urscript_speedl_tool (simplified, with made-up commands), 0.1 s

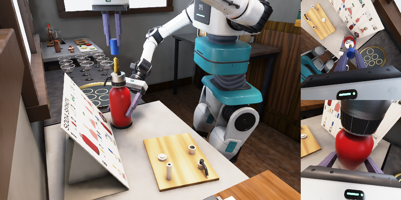R -148 479 854, -43 59 -69, -85 0 53, 93. L -146 181 877, 0 100 0, -99 0 17, 30. Base. Camera 1295, -1 45 90, 100 2 0

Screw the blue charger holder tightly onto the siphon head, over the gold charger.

right: speedl(in_tool([0.000, 0.000, 0.000, 0.00, 0.00, 0.00]), a=5)
right: rq_move(90)
left: speedl(in_tool([-0.006, -0.003, 0.072, 0.00, 0.00, 0.00]), a=5)
left: rq_move(207)
set_base([0.000, 0.000, 0.00])
